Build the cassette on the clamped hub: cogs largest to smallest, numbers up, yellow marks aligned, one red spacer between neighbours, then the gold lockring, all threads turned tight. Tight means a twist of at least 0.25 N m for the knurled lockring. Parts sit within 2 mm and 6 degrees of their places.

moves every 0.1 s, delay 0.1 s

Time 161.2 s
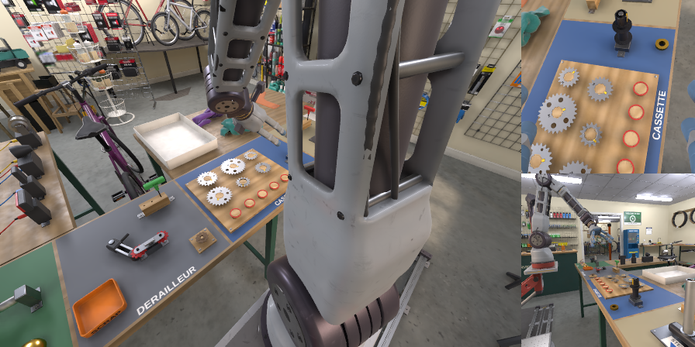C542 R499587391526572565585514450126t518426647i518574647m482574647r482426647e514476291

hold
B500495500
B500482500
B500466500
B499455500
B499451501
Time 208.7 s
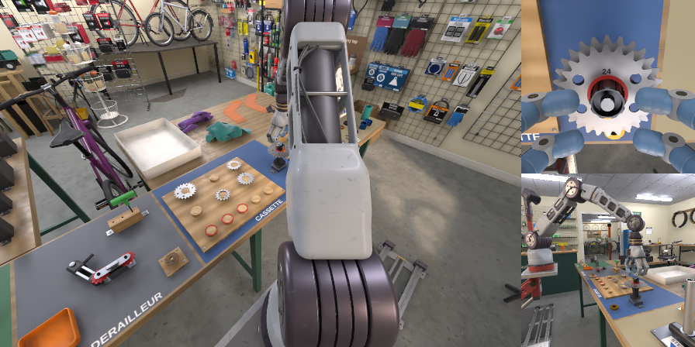C542 R522629438500600500572500570042t518471632i518529632m482529632r482471632e524517357

Rt500463514i500534514m500535514r500466514
Rt500468506i500529507m500529506r500471506
Rt500481500i500520501m500519500r500480500
Ri500510499
Rt500497499
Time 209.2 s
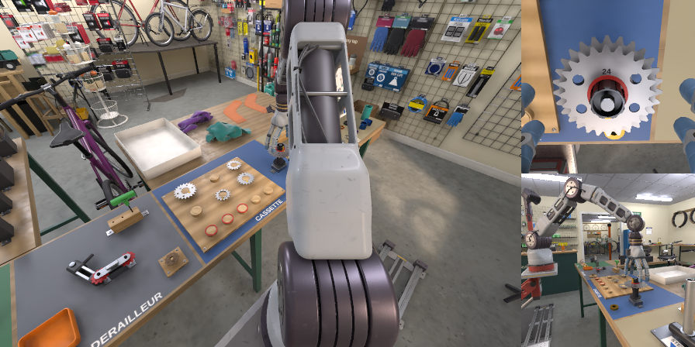C542 R522629438500600500572500570126t518427647i518573647m482573647r482427647e524517357

hold
R494499497504499500500t500506500i500497500m500496500r500504500
R483496491511498500500t500510500i500493500m500493500r500507500
R470494484516497501500t500511500i500491500m500490500r500510500
R460497480517496501500t500509499i500490499m500490499r500510499
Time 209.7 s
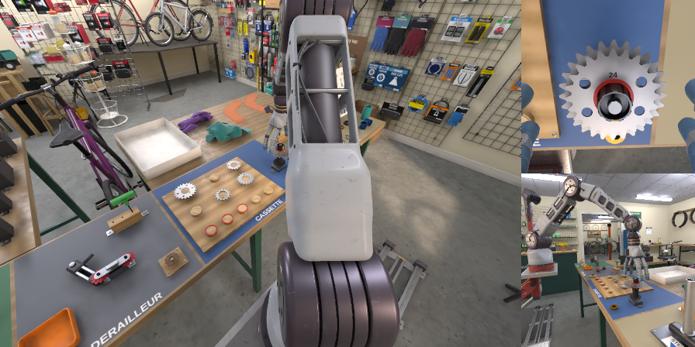C542 R517628436500599511570493571117t518435647i518568647m482568647r482432647e520509351

R455500478516496502500t500506500i500490500m500490500r500510500
R454502477515496503500t500505500i500490500m500490500r500510500
R454504477510495503500t500505500i500489500m500489500r500511500
R453506478503495503500t500505500i500490500m500495500r500510500
R454507480499495502500t500506500i500496500m500496500r500504500
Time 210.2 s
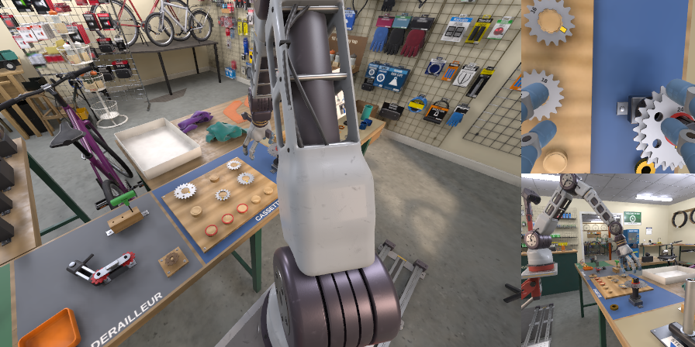C542 R490629423493594534565478573088t518446647i518551647m482551647r482450647e509500340

R454508480499495502500t500505500i500500499m500499500
R454508479499495502500t500499500i500494500m500492500r500506500
R454509479498495501500i500499500m500499500r500501500
R454510479497495501500t500501500i500499500m500498500r500501500
R454510480497495501500t500502500i500499500m500499500r500501500
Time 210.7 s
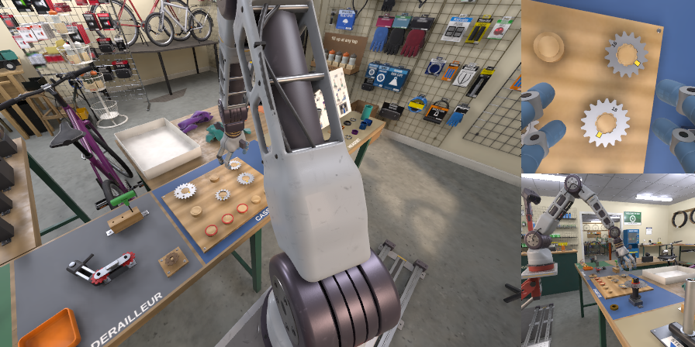C542 R464634411488595530558482580083t518448647i518547647m482547647r482453647e496501337

R455510480497495501500t500507500i500492500m500491500r500508500
R454512480497495501500t500502500i500501500m500501500r500499500
R454514480495495499500t500502500i500502500m500502500
R455514480492495497500
R456516481489496495500m500502500r500498500
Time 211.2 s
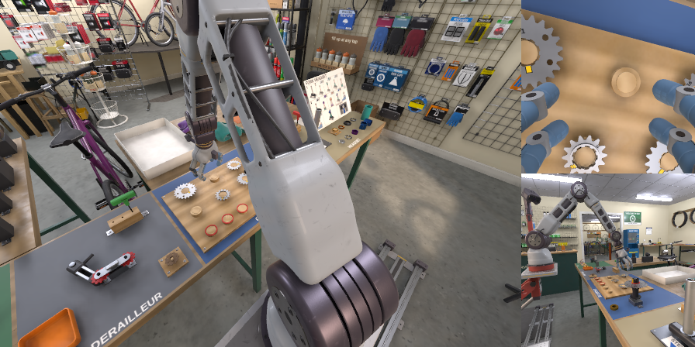C542 R442640401487597522551487585078t518452647i518546647m482546647r482454647e482507337

R458517483487496493500
R464518486487496492500
R474516489490497492500
R485511494494498495500
R494505498497499498500
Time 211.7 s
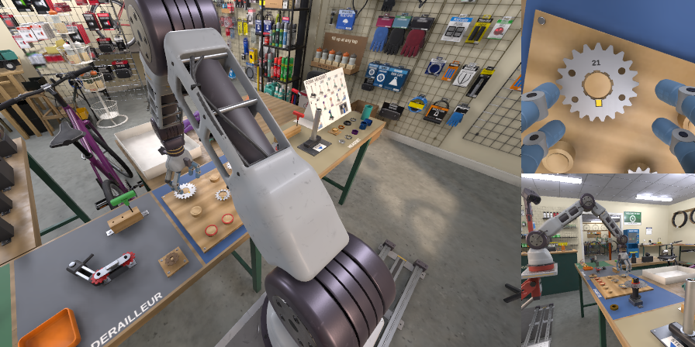C542 R423649392500600501544499590078t518453647i518547647m482547647r482453647e468520340

R499501500
hold
hold
R499506500
R498513501
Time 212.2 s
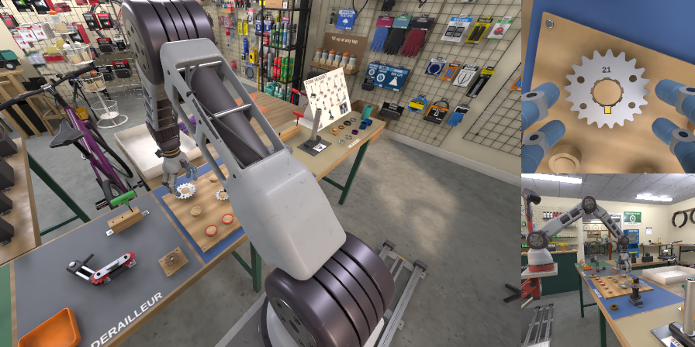C542 R423649392500600500544500590078t518453647i518547647m482547647r482453647e467522340

R498515501
R500513500
R500509499
R500506500
hold
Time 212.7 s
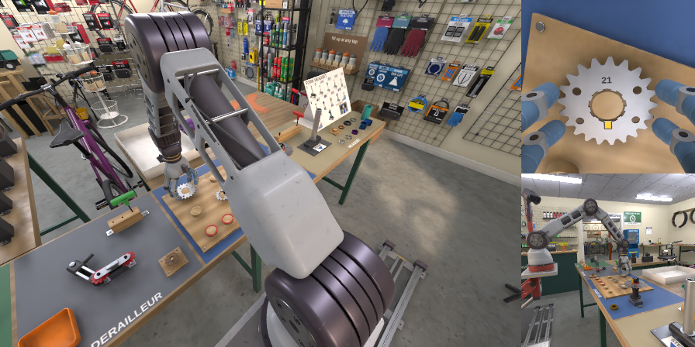C542 R422656392500600500544500590078t518453647i518547647m482547647r482453647e465526342

hold
Rt500501500i500498500m500499500r500501500
Rt500505500i500495500m500495500r500505500
Rt500508500i500492500m500492500r500508500
Rt500511500i500489500m500489500r500511500
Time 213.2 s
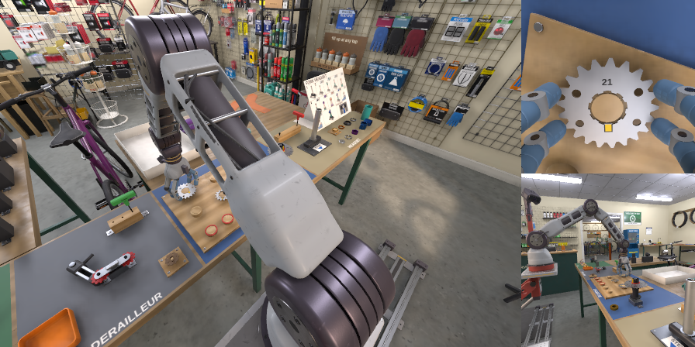C542 R422656392500600500544500590071t518456647i518543647m482544647r482456647e465526342

Rt500502500i500495500m500495500r500504500
Rt500506499i500488499m500488499r500512499
Rt500506498i500487498m500487498r500513498
Rt500507499i500486498m500486498r500515498
Rt500508499i500484498m500485498r500517498
Rt500510498i500483497m500484497r500519497
Ri500482497m500482497r500520497
R501501499t500512499i500480497m500481497r500522497
R501495500t500513498i500479496m500479496r500523496
R503487501
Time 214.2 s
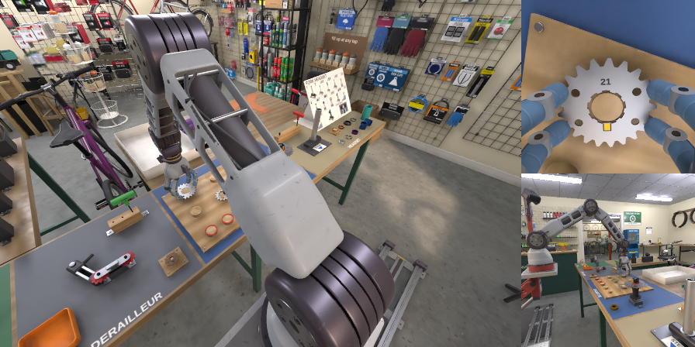C542 R422655392500600500544500590063t518460646i518540647m482540647r482457647e466525342

R510478505500501500500
R518471508500502500500
R528469513500503500500
R535470516500504500500
R541474519500505500500
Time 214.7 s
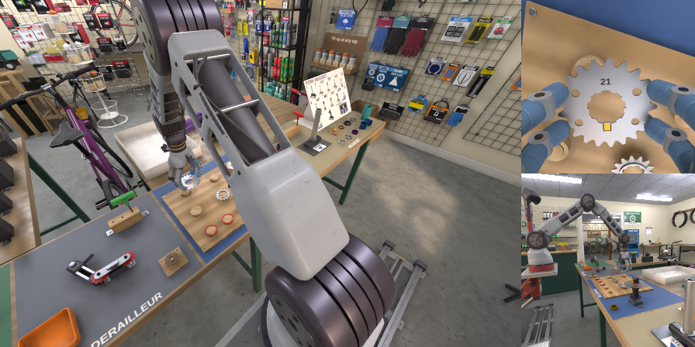C542 R434641397500600500547500588063t518460646i518540647m482540647r482457647e476515341

R544477520500505500500
R545480521500504500500
R545482520500504500500
R546485520500504499500
R547487521500504499500
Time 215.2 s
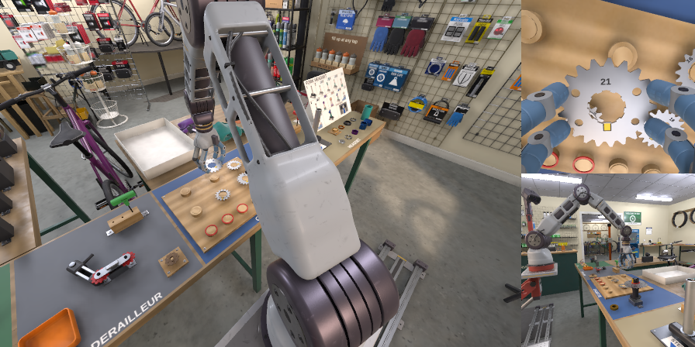C542 R456631407499600500554500584063t518460646i518540647m482540647r482457647e491508343

R547488522500505500500
R547489522500505500500
R547490521500504499500
R547491521500504499500
R547492522500504500500
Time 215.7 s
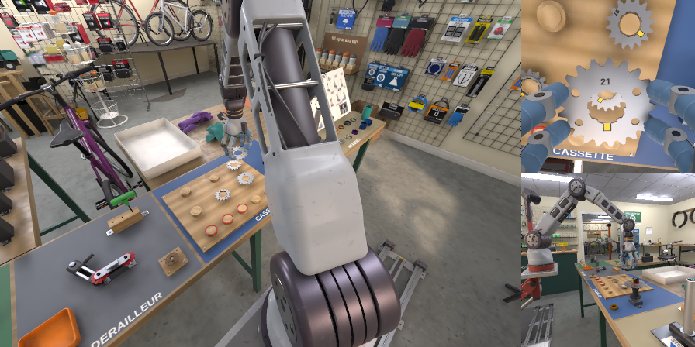C542 R485624421500600500562500579063t518460646i518540647m482540647r482457647e505507346

R547494522500505500500
R548495522500505500500
R548497522500504499500
R547499521500504499500
R543502519500504500500
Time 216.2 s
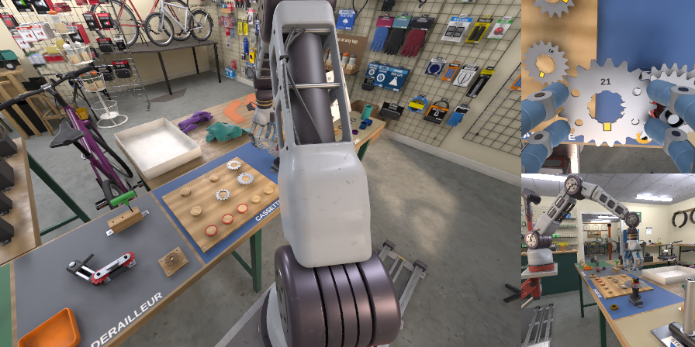C542 R511622433500600500568500573063t518460646i518540647m482540647r482457647e518511352

R535505516500504500500
R525509511500503500500
R513511506
R504511502
R500508501501500499500
